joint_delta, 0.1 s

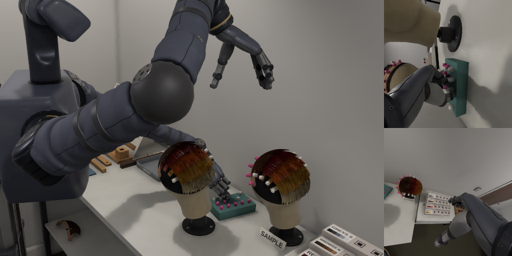R joints 130 40 -84 100 94 -97 60, 487 -148 618, 0 0 -100, 100 0 0, 96, tips 15 -12 123, 21 106 124, 4 106 125, -13 107 122, -28 104 102. L joints 45 43 -62 48 134 -54 -156, 629 310 48, 68 -20 -71, 28 96 0, 5, tips 15 -33 124, 16 -61 125, 6 -44 74, -10 -40 66, -21 -39 59. Torso joints 755. Base. Camera 189 -1001 849, 20 91 -36, 98 -21 3

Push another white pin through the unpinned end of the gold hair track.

L500500500501500501501495t500495500i500503500m500500500r500500500l500500500 B500500500
